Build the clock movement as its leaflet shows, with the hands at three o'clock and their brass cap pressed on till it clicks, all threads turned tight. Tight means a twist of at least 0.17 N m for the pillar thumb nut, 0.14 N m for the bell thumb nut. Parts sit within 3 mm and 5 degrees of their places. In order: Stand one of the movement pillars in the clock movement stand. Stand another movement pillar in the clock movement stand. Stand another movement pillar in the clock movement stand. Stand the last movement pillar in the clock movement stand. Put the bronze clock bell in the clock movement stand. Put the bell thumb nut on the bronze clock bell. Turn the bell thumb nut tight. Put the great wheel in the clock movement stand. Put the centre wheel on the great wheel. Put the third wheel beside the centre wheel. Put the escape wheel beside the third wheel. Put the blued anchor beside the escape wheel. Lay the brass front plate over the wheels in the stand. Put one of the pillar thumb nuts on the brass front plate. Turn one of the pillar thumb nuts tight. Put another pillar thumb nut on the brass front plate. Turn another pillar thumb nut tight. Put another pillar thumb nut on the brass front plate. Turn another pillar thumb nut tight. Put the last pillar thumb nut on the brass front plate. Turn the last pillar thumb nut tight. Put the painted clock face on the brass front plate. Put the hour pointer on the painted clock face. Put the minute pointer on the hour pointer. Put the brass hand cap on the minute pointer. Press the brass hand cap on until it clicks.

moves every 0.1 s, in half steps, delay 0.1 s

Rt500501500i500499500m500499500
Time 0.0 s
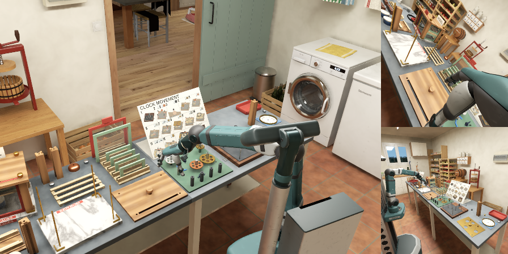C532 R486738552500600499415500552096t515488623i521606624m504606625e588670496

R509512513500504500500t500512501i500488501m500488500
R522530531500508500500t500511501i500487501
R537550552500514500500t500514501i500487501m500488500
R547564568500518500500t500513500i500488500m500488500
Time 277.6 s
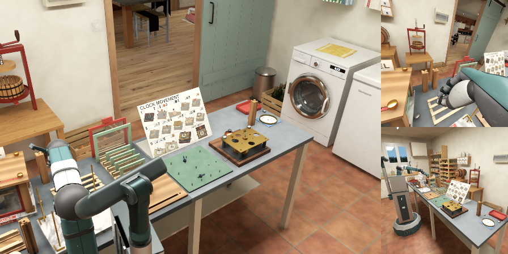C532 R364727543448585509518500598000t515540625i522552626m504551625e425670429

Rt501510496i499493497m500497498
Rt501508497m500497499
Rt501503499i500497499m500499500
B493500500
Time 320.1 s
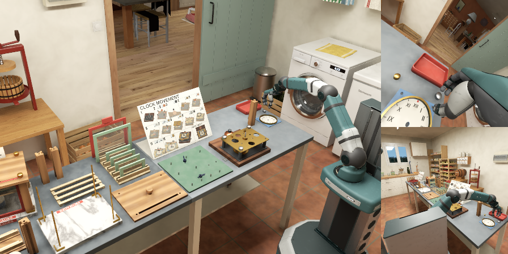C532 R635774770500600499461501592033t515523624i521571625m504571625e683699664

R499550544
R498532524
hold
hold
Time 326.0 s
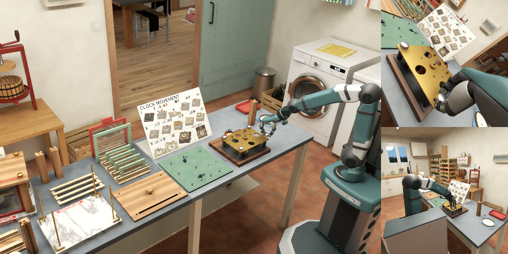C532 R614763666500600501418500557018t515530624i521563626m504563625e704670607

hold
R499498498500500500500
hold
R499498498
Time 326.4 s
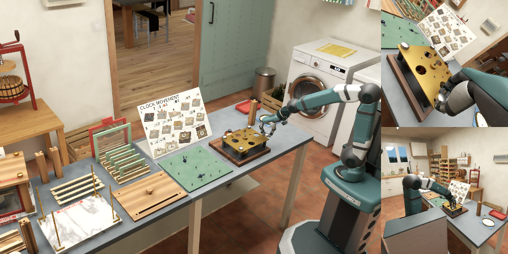C532 R613763665500600500418500557019t515529624i521564625m504563626e704670607

hold
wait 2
R497502500502498499500
R496504501503494498500
R496506501505492496500
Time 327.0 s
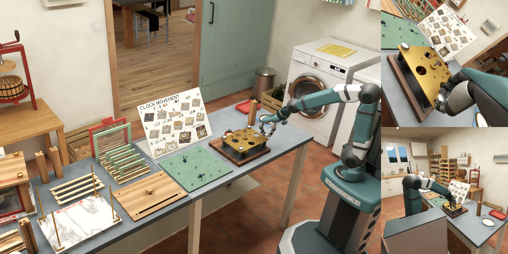C532 R613763665500600501417500556019t515529624i521564625m504563626e703670607

R497506500506492498500
R499506498
R499506498
R500508500
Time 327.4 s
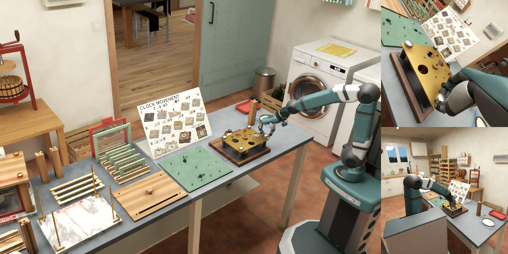C532 R613764665502600504415499552019t515529624i521564625m504563626e702670608

R500510500
hold
R500502500500500500500
hold
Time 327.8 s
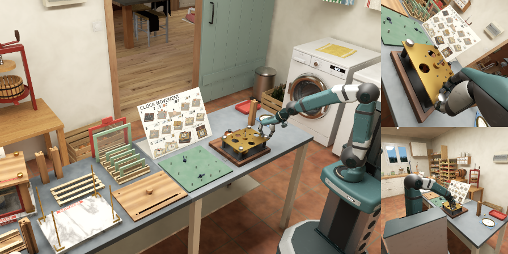C532 R613766665502600504415499552019t515529624i521563625m504563626e702670608

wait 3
R500502503
hold
Rt501506499m500498499
Rt501507499i500496499
Rt501508498m500497499
R500502500t501506498i500497499m500498499
Rt500502500i500499500m500499500
Rt500499500i500501500m500501500
Rt500496500i500504500m500504500
Rt500495500i500506500m500506500
Rt500494500i500507500m500508500
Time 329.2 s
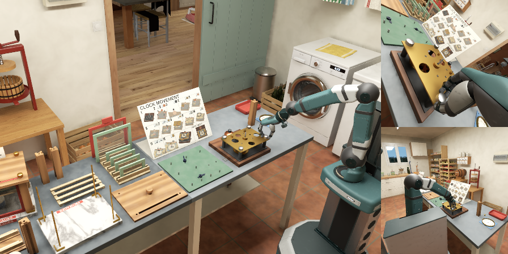C532 R613766665502600504415500552023t516527625i521565625m504565626e702670608

Rt500497500i500504500m500505500
hold
hold
hold
R516500523496512501500
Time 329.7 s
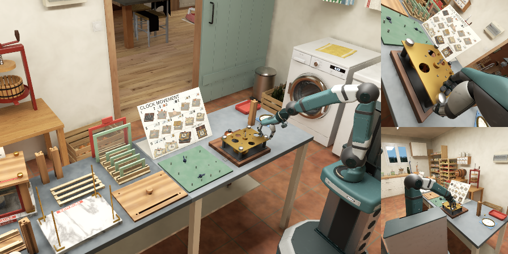C532 R613766665502600504415499552033t515523625i521571625m504571626e702670608

R523498543492524503500
R503498543
R476500524498504501500
R465502497500494500500
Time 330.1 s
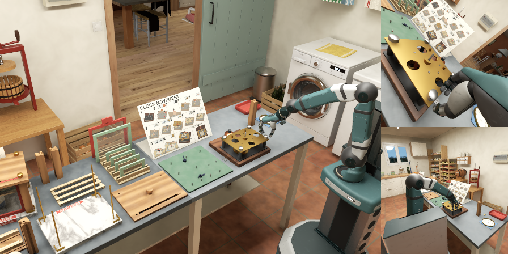C532 R614766672500600500420500561033t515523625i521571625m504571626e700670610

R469500473500490500500
R468498459501488502500t502502500
R467500455500488500500t509504500
R487500454500490500500t515510500
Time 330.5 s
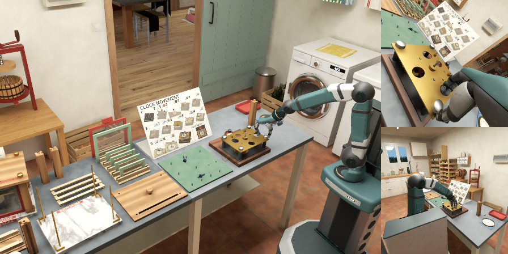C532 R608766667501600500416500555044t503512624i521571625m504571626e697670611

R513500457t514516499
R535498463t504507499
R540498474t499501500
R538500503500506500500t497498501
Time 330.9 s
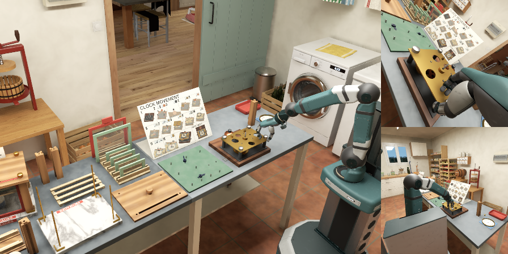C532 R611766659500600500414500552030t519526624i521571625m504571626e702670608

R537500532500512500500t497498501
R541502549499516498500m499496499
R543502555499518498500m498488497
R519502551i498493499m499488497
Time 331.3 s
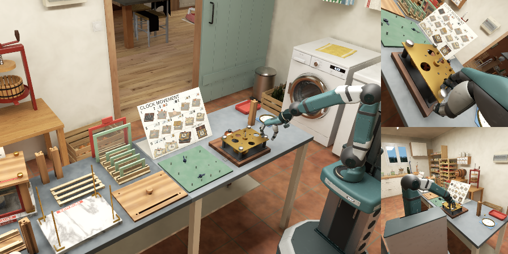C532 R617766664500600500419500558039t515524625i524580626m504575626e705669606

R487500543500506500500i498487499m500497499
R461500535500500500500i499494499m500501500
R456500521500496500500i500499500m500502501
R462500494500492500500
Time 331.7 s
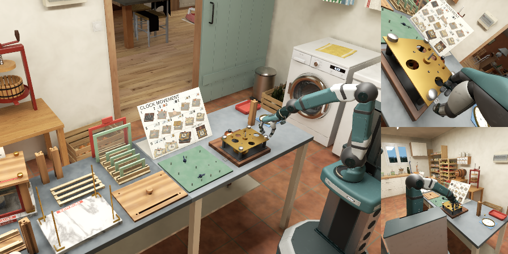C532 R614766672500600500421500561030t515523625i521568625m504569625e701670610

R468500472500490500500i500502500
R468500459501488502500i500501500
R467500455501488502500t509502500
R488500451500490500500
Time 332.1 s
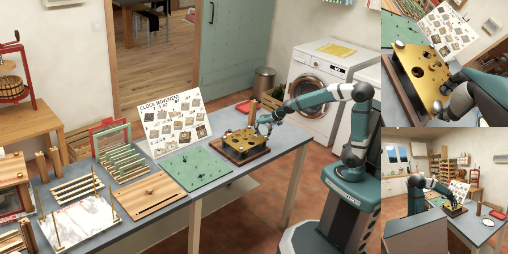C532 R608766667501600500416500555040t499515623i521570625m504570625e697670611

R510500454t519515500
R535502463498498501500t509509499
R543500474t501502500
R538500503500508500500t498499500
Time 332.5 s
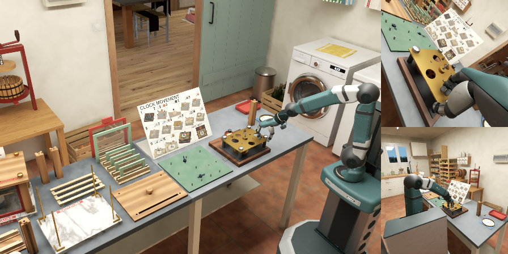C532 R611766659500600500414500551030t519525624i521570625m504570625e702670608

R534500534500514500500t496498500
R540500552499516498500
R544500554499516498500m499490497
R519500548499512498500m500490497
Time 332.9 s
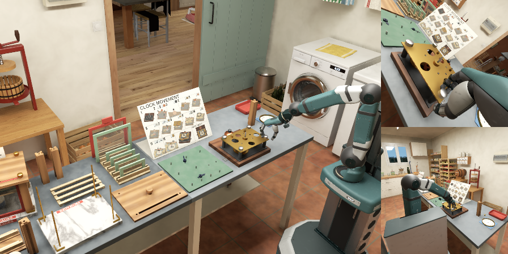C532 R617766664500600500419500558038t515523624i523580626m504574626e705669606

R487500543500506500500i498488499m500497499
R461500535m500501500
R456500521500496500500i500499500m500502501
R462500494500492500500i500501500
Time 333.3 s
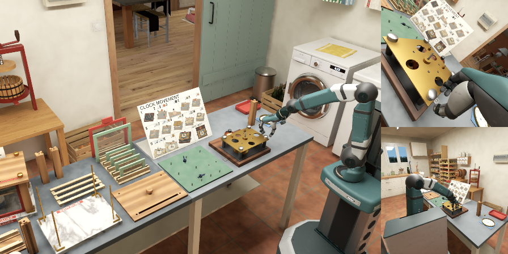C532 R614766672500600500421500561030t515523624i521569625m504569625e701670610

R468500472500490500500
R468500459501488502500i500501500
R467500455501488502500t509502501
R488500451500490500500t515506502
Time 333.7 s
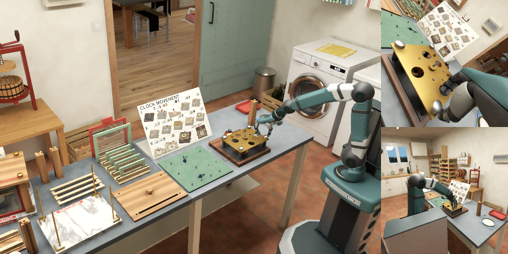C532 R608766667501600500416500555040t499515623i521570625m504570625e697670611

R511500456t519515501
R535502463498498501500t509510500
R542500473t501502500
R538500503500506500500t497499500
